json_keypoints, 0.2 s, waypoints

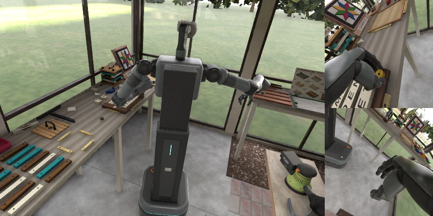R 371 -618 937, -1 -2 -100, 28 96 -2, 44, tips 17 17 124, 26 77 125, 6 77 124, -13 40 67. L 451 287 894, -1 1 -100, -91 -40 0, 21, tips 17 -28 124, 25 -66 125, 6 -65 125, -13 -40 66. Base. Camera -1212 63 1744, 86 1 -51, 6 -100 8
{"right": {"points": [372.5, -615.8, 1056.9, 362.2, -648.4, 937.5, 380.2, -587.2, 936.3], "thumb": [16.6, 16.5, 123.6], "index": [26.3, 76.8, 124.9], "middle": [5.6, 76.8, 124.1], "ring": [-13.1, 40.3, 66.6]}, "left": {"points": [451.8, 286.7, 1014.5, 432.2, 279.1, 894.5, 470.1, 295.8, 894.4], "thumb": [16.9, -27.9, 123.6], "index": [25.3, -66.3, 124.6], "middle": [5.6, -65.4, 124.6], "ring": [-13.1, -40.2, 65.8]}, "base": [0.0, 0.0, 0.000]}

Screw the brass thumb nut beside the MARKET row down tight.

{"right": {"points": [372.5, -615.5, 1057.1, 362.2, -648.0, 937.7, 380.2, -587.0, 936.5], "thumb": [16.8, 16.0, 123.6], "index": [26.4, 76.8, 124.9], "middle": [5.6, 76.5, 124.0], "ring": [-13.3, 40.3, 65.9]}, "left": {"points": [450.6, 287.5, 1013.9, 437.7, 288.0, 893.9, 463.1, 288.5, 893.9], "thumb": [18.3, -39.8, 120.2], "index": [24.7, -60.0, 122.8], "middle": [5.6, -58.8, 121.7], "ring": [-13.1, -40.2, 63.0]}}
